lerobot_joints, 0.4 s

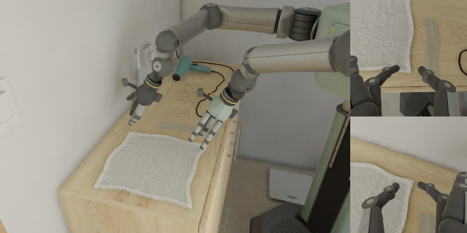R joints 93 52 -99 84 -67 -24 -129, 695 -417 89, 45 -23 -86, -38 -92 5, 39, tips 0 -30 145, 23 101 131, 0 27 146, -23 102 129. L joints 105 -9 -111 92 -48 -10 -127, 500 -229 87, 32 -38 -87, -75 -66 2, 40, tips 0 30 145, 23 -102 129, 0 -28 146, -23 -102 129. Torso joints 734. Camera 980 452 655, -40 -75 -53, -88 48 0
{"right_j1.pos": 92.9, "right_j2.pos": 51.6, "right_j3.pos": -98.8, "right_j4.pos": 83.6, "right_j5.pos": -67.0, "right_j6.pos": -23.9, "right_j7.pos": -129.4, "right_grip.pos": 31, "right_thumb_x.pos": 0.0, "right_thumb_y.pos": -29.5, "right_thumb_z.pos": 145.0, "right_index_x.pos": 23.0, "right_index_y.pos": 100.7, "right_index_z.pos": 130.9, "right_middle_x.pos": 0.0, "right_middle_y.pos": 27.1, "right_middle_z.pos": 146.1, "right_ring_x.pos": -23.0, "right_ring_y.pos": 102.5, "right_ring_z.pos": 128.9, "left_j1.pos": 104.6, "left_j2.pos": -8.8, "left_j3.pos": -110.7, "left_j4.pos": 91.7, "left_j5.pos": -47.8, "left_j6.pos": -9.7, "left_j7.pos": -126.9, "left_grip.pos": 32, "left_thumb_x.pos": 0.0, "left_thumb_y.pos": 29.8, "left_thumb_z.pos": 144.7, "left_index_x.pos": 23.0, "left_index_y.pos": -102.3, "left_index_z.pos": 129.0, "left_middle_x.pos": 0.0, "left_middle_y.pos": -27.7, "left_middle_z.pos": 146.3, "left_ring_x.pos": -23.0, "left_ring_y.pos": -102.3, "left_ring_z.pos": 129.0, "t1.pos": 734.0}

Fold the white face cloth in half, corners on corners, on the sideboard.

{"right_j1.pos": 92.9, "right_j2.pos": 50.9, "right_j3.pos": -98.7, "right_j4.pos": 82.5, "right_j5.pos": -66.8, "right_j6.pos": -23.2, "right_j7.pos": -130.1, "right_grip.pos": 31, "right_thumb_x.pos": 0.0, "right_thumb_y.pos": -29.7, "right_thumb_z.pos": 144.4, "right_index_x.pos": 23.0, "right_index_y.pos": 103.1, "right_index_z.pos": 129.3, "right_middle_x.pos": 0.0, "right_middle_y.pos": 27.4, "right_middle_z.pos": 146.1, "right_ring_x.pos": -23.0, "right_ring_y.pos": 102.6, "right_ring_z.pos": 128.8, "left_j1.pos": 105.3, "left_j2.pos": -9.6, "left_j3.pos": -111.9, "left_j4.pos": 91.5, "left_j5.pos": -47.1, "left_j6.pos": -9.9, "left_j7.pos": -130.4, "left_grip.pos": 31, "left_thumb_x.pos": 0.0, "left_thumb_y.pos": 29.7, "left_thumb_z.pos": 144.8, "left_index_x.pos": 23.0, "left_index_y.pos": -102.4, "left_index_z.pos": 128.9, "left_middle_x.pos": 0.0, "left_middle_y.pos": -28.0, "left_middle_z.pos": 146.3, "left_ring_x.pos": -23.0, "left_ring_y.pos": -102.4, "left_ring_z.pos": 128.9, "t1.pos": 734.0}
